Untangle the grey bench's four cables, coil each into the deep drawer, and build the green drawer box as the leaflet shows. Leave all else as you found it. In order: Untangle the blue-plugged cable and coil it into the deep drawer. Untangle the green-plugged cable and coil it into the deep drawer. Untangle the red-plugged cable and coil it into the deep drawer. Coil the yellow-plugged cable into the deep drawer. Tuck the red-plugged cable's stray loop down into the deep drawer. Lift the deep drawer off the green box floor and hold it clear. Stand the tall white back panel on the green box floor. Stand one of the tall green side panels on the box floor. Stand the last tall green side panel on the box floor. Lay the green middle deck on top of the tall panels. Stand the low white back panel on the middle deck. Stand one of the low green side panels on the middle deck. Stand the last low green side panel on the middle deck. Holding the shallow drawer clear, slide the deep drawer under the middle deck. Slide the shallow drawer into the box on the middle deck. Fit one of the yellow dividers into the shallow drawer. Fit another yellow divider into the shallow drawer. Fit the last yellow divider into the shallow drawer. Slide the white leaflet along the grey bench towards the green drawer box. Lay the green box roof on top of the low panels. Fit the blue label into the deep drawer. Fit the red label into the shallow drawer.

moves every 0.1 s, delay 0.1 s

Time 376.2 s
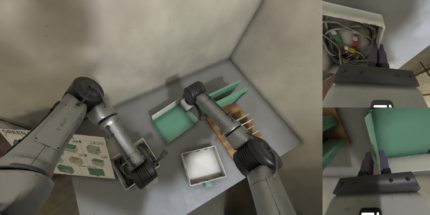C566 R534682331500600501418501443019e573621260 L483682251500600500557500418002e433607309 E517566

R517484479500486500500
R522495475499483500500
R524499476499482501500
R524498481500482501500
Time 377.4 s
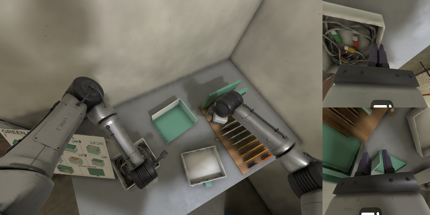C566 R565673310500600500477500403030e608614241 L485683249500600500557500418002e435609307 E517566

R527498496500483500500
R528498497500483500500
R529498499500483500500
R529498501500483500500
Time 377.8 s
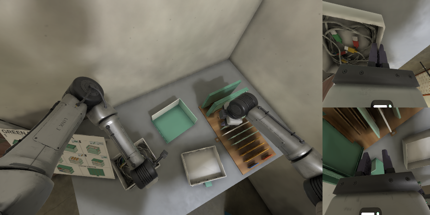C566 R577672308500600500503500400030e614610236 L485683249500600500557500418002e435609307 E517566

R528498504500483500500
R526498506500485500500
R522499508500488500500
R520504508500490500500
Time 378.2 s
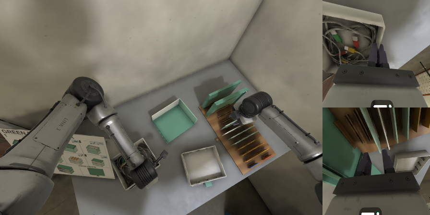C566 R590672309500600500528500404030e618607235 L485683249500600500557500418002e435609307 E517566

R521512509500489499500
R518519508500490499500e494502506
R510521504500495500500e494504505
R503516501
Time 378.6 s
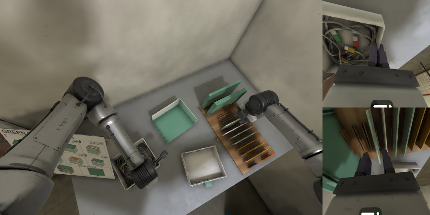C566 R599676313500600500543500410030e616607237 L485683249500600500557500418002e435609307 E517566

hold
hold
hold
R500500500500499500500
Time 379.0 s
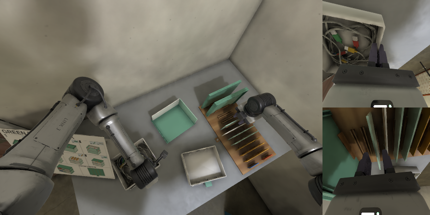C566 R598679314500600500544500410030e613607238 L483682251500600500557500418002e433607309 E517566

hold
hold
R500507500500501500487
R500514500
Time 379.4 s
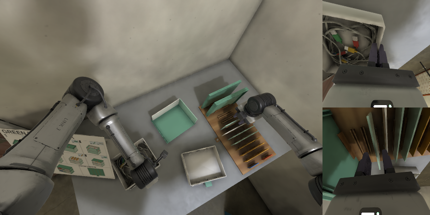C566 R598679314500600500544500410030e613607238 L483682251500600500557500418002e433607309 E517566

R499518500
R500518500501500500500
R500516500
R499513500
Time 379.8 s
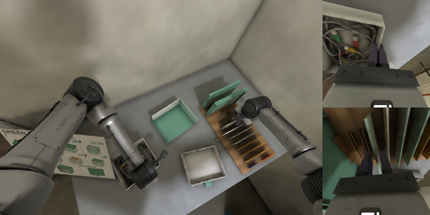C566 R598686314500600500544500410019e611610239 L483682251500600500557500418002e433607309 E517566

R499507500
R500502500
hold
R501500501500500500483
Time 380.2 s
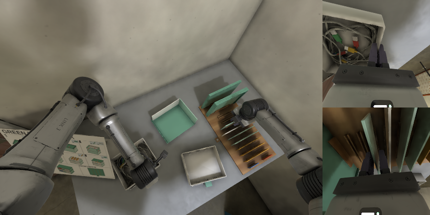C566 R598690314500600500544500410017e609612239 L483682251500600500557500418002e433607309 E517566

hold
hold
hold
hold
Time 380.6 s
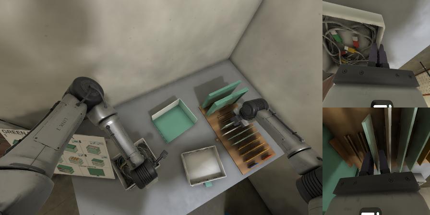C566 R598690314500600500544500410014e609612240 L483682251500600500557500418002e433607309 E517566

hold
hold
hold
R500488500
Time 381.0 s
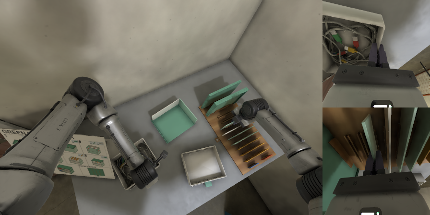C566 R598690314500600500544500410003e609612240 L483682251500600500557500418002e433607309 E517566

R499475499
R496465495500503500500
R490461490499507500500
R484464484499512500500
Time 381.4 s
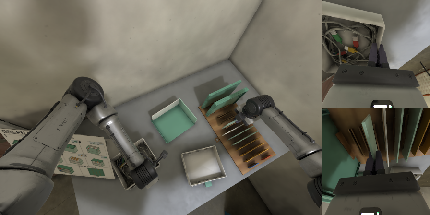C566 R596678313500600500541500409003e613608237 L483682251500600500557500418002e433607309 E517566

R479471479499516500500e514489486
R471478478499518501500e510493489
R465483480500517501500
R457490485500516500500
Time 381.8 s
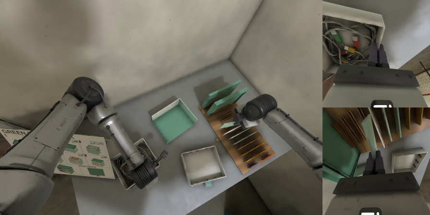C566 R586666304500600500518500402003e619604232 L483682251500600500557500418002e433607309 E517566

R451496488499517500500
R449499490499516501500
R449500491500515501500
R450500492500515500500
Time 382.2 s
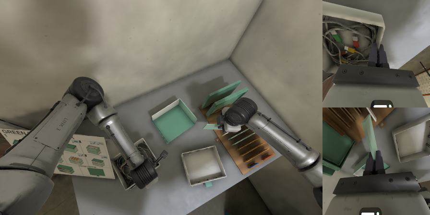C566 R565664299500600500494500400003e616608234 L483682251500600500557500418002e433607309 E517566

R449500492500515500500
R448500493500515500500
R449500494500515500500
R449500496500515500500
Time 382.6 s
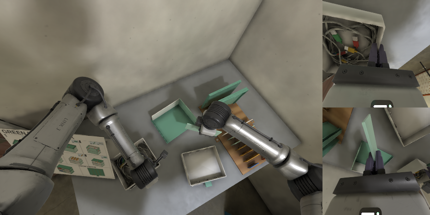C566 R542664296500600500471500404003e606615241 L483682251500600500557500418002e433607309 E517566

R449500497500516501500
R449500497500516501500
R449500498500515500500
R451504500500515500500
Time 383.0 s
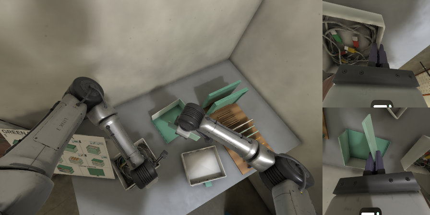C566 R520664295500600500449500414003e590622249 L483682251500600500557500418002e433607309 E517566

R454508504500516500500e460511513
R460514508500517500500e461509510
R467519513500517500500
R473522515500516501500
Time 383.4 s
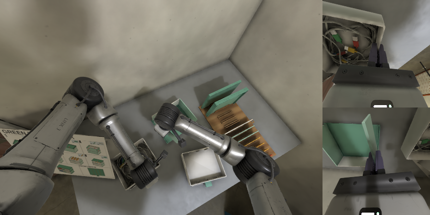C566 R501669297500600500429500429003e573628254 L483682251500600500557500418002e433607309 E517566

R478523516501514501500
R490524513501509500500
R502523509501504500500
R506521505
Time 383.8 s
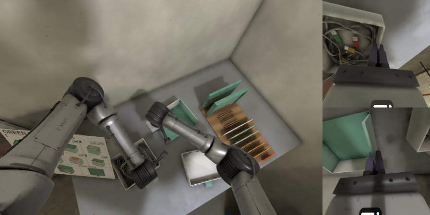C566 R494679303500600500418500443003e560631255 L483682251500600500557500418002e433608309 E517566

R503517502500500500500
R500509501
hold
hold
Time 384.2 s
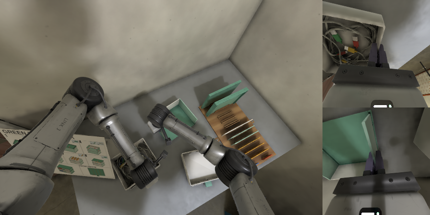C566 R495685304500600500418500443003e559633254 L483682251500600500557500418002e433607309 E517566

hold
hold
R501504501
R502508501500501500500
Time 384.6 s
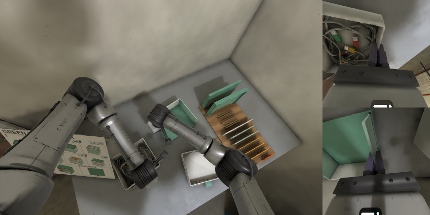C566 R495685304500600500418500443003e559633254 L483682251500600500557500418002e433607309 E517566

R501510500
R500510500
R500506500
hold
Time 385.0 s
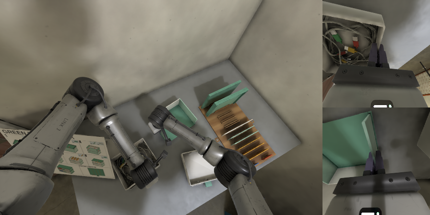C566 R495689304499600500417499444003e558634253 L483682250500600500557500418002e433608309 E517566

hold
hold
R501500501500500499516 L508499499
R501498501 L515499499
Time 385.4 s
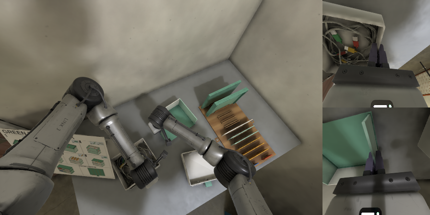C566 R495690304500600500418500443003e558634253 L483682251500600500557500418002e433608309 E517566

R501488501 L518500499
R501476501501500500519 L515500499
R505467501503498501500 L509499499
R512465502505495502500
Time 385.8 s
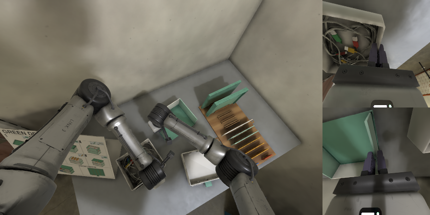C566 R496683304500600501418501443015e560633254 L490682250500600500557500418002e439609308 E517566

R521476504508492503500
R526490505511489504500e537494493
R529498505513488504500
R530498506513488503500
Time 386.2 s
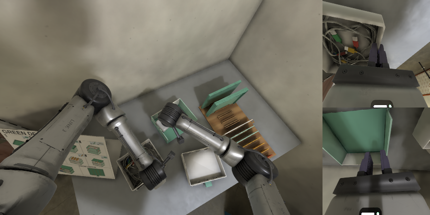C566 R505674306494599515426506433022e572629253 L490682250500600500557500418002e439609308 E517566

R529498505513488503500
R529498505513488503500
R529498505513489502500
R529498506514490501500
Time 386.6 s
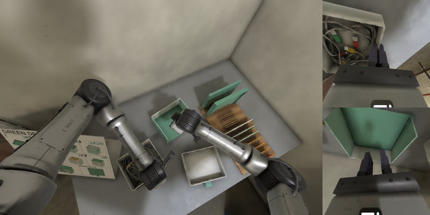C566 R518673308486594532439517423022e588627245 L490682250501600500557500418002e439609308 E517566

R529498506515490500500
R529497505515489500500
R529496505514490500500
R529496505514490500500
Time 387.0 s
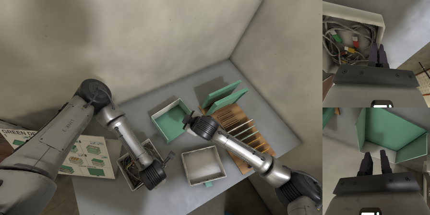C566 R531671311479584549452535420022e601624236 L490682250500600500557500418002e439609308 E517566

R529497505515490499500
R530497505515491499500
R530497505515491499500
R530496505516492498500
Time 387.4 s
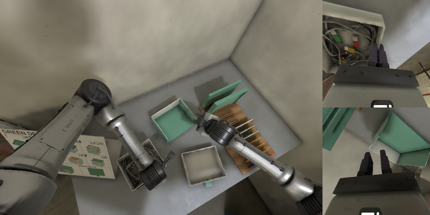C566 R544670313472572563464553423022e611621227 L490682250500600500557500418002e439609308 E517566

R529496505516492498500
R529496505516493497500
R530496504516493497500
R529497504516493497500
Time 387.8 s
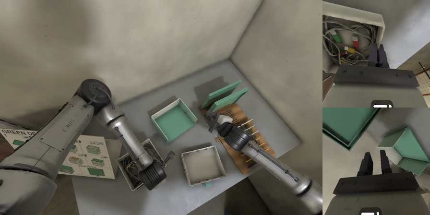C566 R557668315466557575475571435022e617618218 L490682250500600500557500418002e439609308 E517566

R530496505517494497500
R529496504517494497500
R529496504516495496500
R530496504516496496500
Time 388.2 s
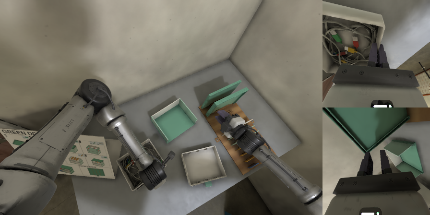C566 R570666317460538583484587453022e620618210 L490682250500600500557500418002e439609308 E517566

R530496504517496496500
R529496504517497495500
R529496505517498495500
R528496506517498496500
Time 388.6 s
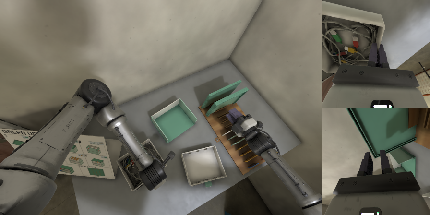C566 R583664319458520589493597475022e618623204 L490682250500600500557500418002e439609308 E517566

R524496512517498496500
R517496519515499496500
R506497522509500497500
R497498520504500499500
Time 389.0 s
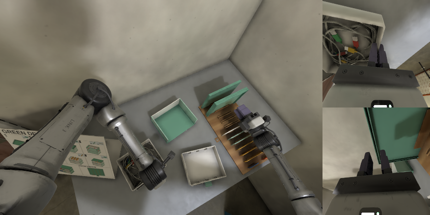C566 R592663325456502590500600498022e611630207 L490682250500600500557500418002e439609308 E517566

R496499512
R498500504
hold
hold
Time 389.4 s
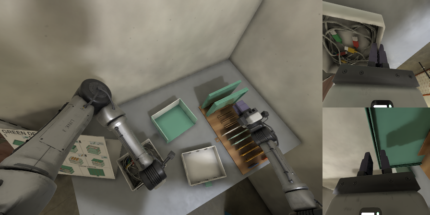C566 R591663329456500590500600500022e609631212 L490682250500600500557500418002e439609308 E517566

hold
R497500506
R494500512
R492499515
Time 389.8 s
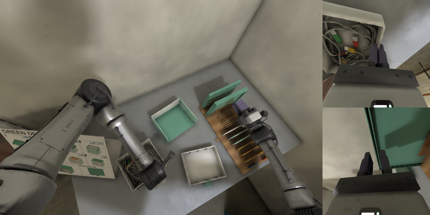C566 R590663330456500590500600500022e608631213 L490682250500600500557500418002e439609308 E517566

R493499515
R494500514
R494500511
R496500506
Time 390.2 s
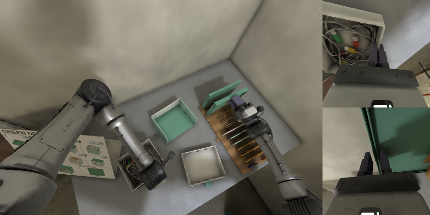C566 R587663337456500590500600500022e605631219 L490682250500600500557500418002e439609308 E517566

hold
hold
R500500500500500500478
hold
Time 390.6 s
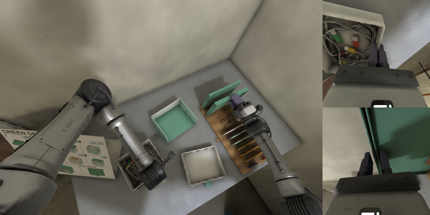C566 R586663338456500590500600500022e604632220 L490682250500600500557500418002e439609308 E517566

hold
hold
hold
hold
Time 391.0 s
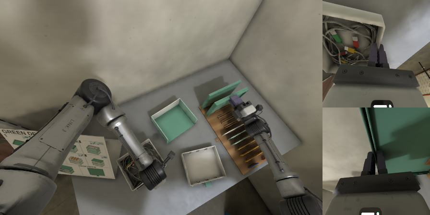C566 R586663338456500590500600500010e604632220 L490682250500600500557500418002e439609308 E517566

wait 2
R500489500
R500476500
R499467499498500499500
R496468496496500497500
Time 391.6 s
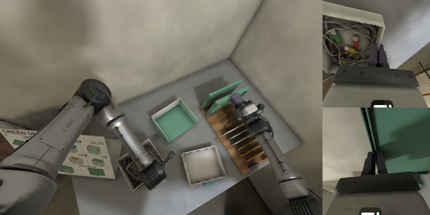C566 R586658337456500590500600500009e607630219 L490682250500600500557500418002e439609308 E517566

R490480490492499495500
R484494484488499493500
R480502482486499491500
R478504483486499491500
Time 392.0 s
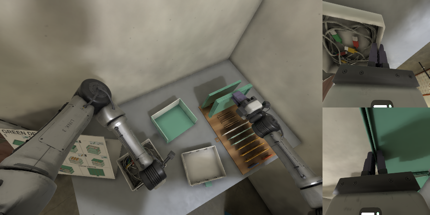C566 R582649333456514589507599487009e617619216 L490682250501600500557500418002e439609308 E517566

R474504487486499491500
R468504490485499491500
R463504494485499491500
R460503496485499491500
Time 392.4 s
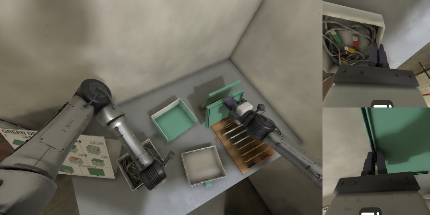C566 R570651327459539583521592467009e625602222 L490682250500600500557500418002e439609308 E517566

R458503496484499491500
R458502497484498491500
R458502498485498491500
R457502499485498491500e466469548
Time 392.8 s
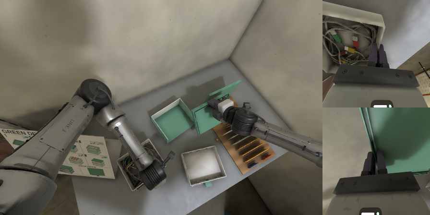C566 R553653325465562570532579447009e620585242 L490682250500600500557500418002e439609308 E517566

R457502500484498491500
R458501500484499491500
R459501501485499491500
R459501501485498491500e450480535
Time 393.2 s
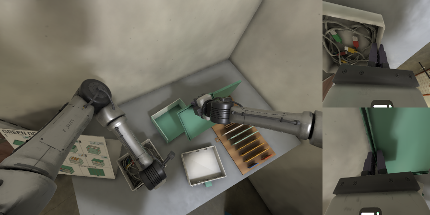C566 R535654324473580553543559432009e603571262 L490682250500600500557500418002e439609308 E517566

R460502502485498491500e452491528 Le501499501
R462504503485499491500e452496524 Le501500501
R467508506485499492500
R473511509485498493500 L500499501
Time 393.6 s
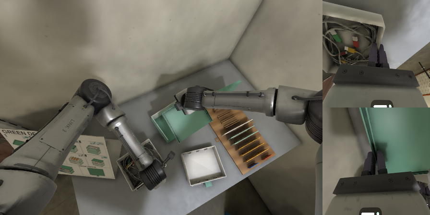C566 R517656325484593533551536422009e582566275 L490682250500600500557500418002e439609308 E517566

R481513509487498494500
R486514509490499494500
R489518510490500494500
R489523511490499495500
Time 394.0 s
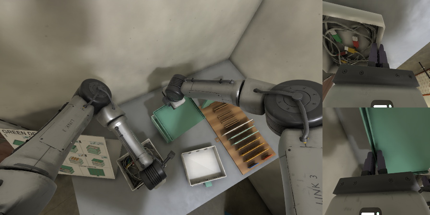C566 R508661329493599514555515418009e566572280 L490682250500600500557500418002e439609308 E517566

R491525509492499496500
R494525505495500497500
R497522503497500498500
R499517501e491520497
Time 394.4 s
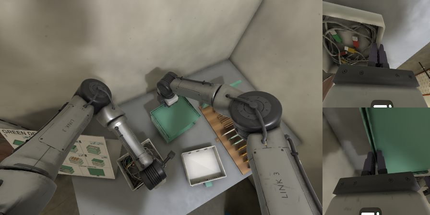C566 R504672333499600501557501418009e553585281 L490682250500600500557500418002e439609308 E517566

R500509501
hold
hold
hold
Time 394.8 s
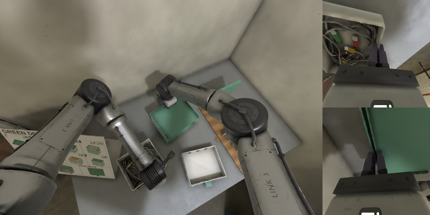C566 R504677333500600500557500418009e551590280 L490682250500600500557500418002e439609308 E517566

hold
R501503499499500499500
R501506499498500499500
R500508499498500499500
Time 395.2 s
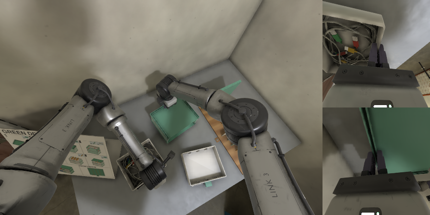C566 R504677333500600500557500418009e550591280 L490682250500600500557500418002e439609308 E517566

R500507500
R500506500
R500505500
R500503500
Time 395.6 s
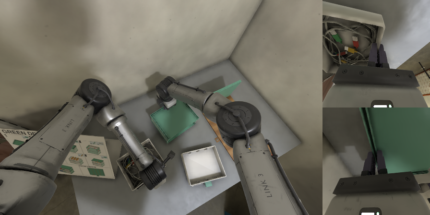C566 R504681333501600498557498418009e548594279 L490682250500600500557500418002e439609308 E517566

hold
hold
R500500500500500500513
hold
hold
